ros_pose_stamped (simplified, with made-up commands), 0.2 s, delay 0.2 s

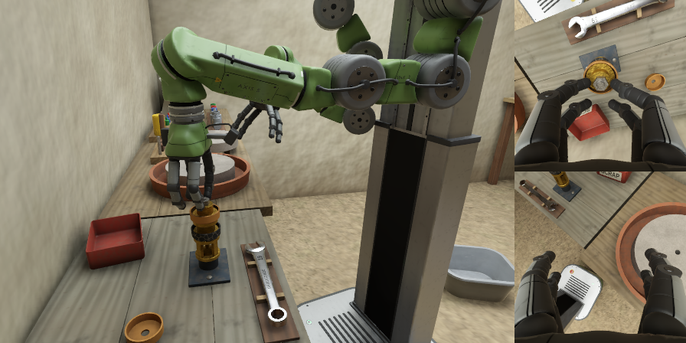R 328 -192 185, 46 35 -82, 50 -86 -9, 126, tips 18 -74 147, 18 74 147, -18 74 147, -18 -74 147. L 574 115 159, -1 0 -100, 51 86 0, 27, tips 18 22 147, 18 -21 147, -18 -21 147, -18 21 147. Base. Camera 670 680 425, -35 -87 -36, -93 37 -1
right_pose: {position: {x: 0.3284, y: -0.1923, z: 0.1846}, orientation: {x: -0.925, y: -0.234, z: -0.276, w: 0.117}}
right_gripper: {position: 0.1261}
right_thumb: {thumb_x: 0.0184, thumb_y: -0.0738, thumb_z: 0.1467}
right_index: {index_x: 0.0184, index_y: 0.0737, index_z: 0.1467}
right_middle: {middle_x: -0.0184, middle_y: 0.0737, middle_z: 0.1467}
right_ring: {ring_x: -0.0184, ring_y: -0.0736, ring_z: 0.1467}
left_pose: {position: {x: 0.5742, y: 0.1147, z: 0.1588}, orientation: {x: -0.263, y: -0.965, z: 0.001, w: 0.002}}
left_gripper: {position: 0.0273}
left_thumb: {thumb_x: 0.0179, thumb_y: 0.0218, thumb_z: 0.1465}
left_index: {index_x: 0.0184, index_y: -0.0215, index_z: 0.1467}
left_middle: {middle_x: -0.0184, middle_y: -0.0210, middle_z: 0.1467}
left_ring: {ring_x: -0.0184, ring_y: 0.0210, ring_z: 0.1467}
base: {forward: 0.0000, left: 0.0000, turn_left: 0.000}

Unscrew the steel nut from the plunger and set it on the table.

right_pose: {position: {x: 0.3285, y: -0.1922, z: 0.1846}, orientation: {x: -0.925, y: -0.234, z: -0.276, w: 0.117}}
left_pose: {position: {x: 0.5610, y: 0.1067, z: 0.1591}, orientation: {x: -0.660, y: -0.751, z: 0.002, w: -0.001}}
left_gripper: {position: 0.0274}
left_thumb: {thumb_x: 0.0179, thumb_y: 0.0225, thumb_z: 0.1466}
left_index: {index_x: 0.0184, index_y: -0.0214, index_z: 0.1467}
left_middle: {middle_x: -0.0184, middle_y: -0.0213, middle_z: 0.1468}
left_ring: {ring_x: -0.0184, ring_y: 0.0213, ring_z: 0.1468}
base: {forward: 0.0000, left: 0.0001, turn_left: 0.000}
